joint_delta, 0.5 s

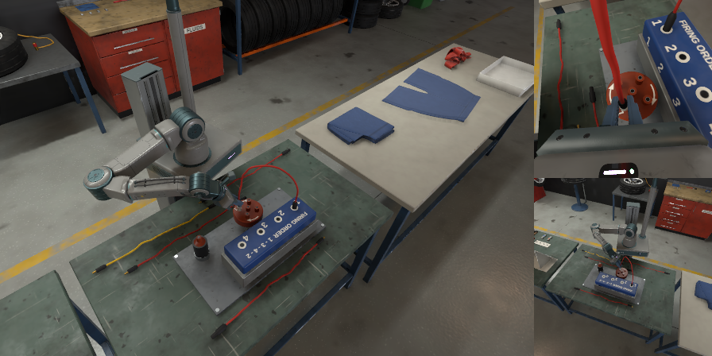R joints 105 99 88 141 -77 62 -34, 364 -71 156, 28 57 -77, 91 -43 1, 14. Torso joints 569. Base. Camera 874 -701 1117, -36 60 -71, 83 55 4

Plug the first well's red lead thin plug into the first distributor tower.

R499505473496478492496486 B500500500
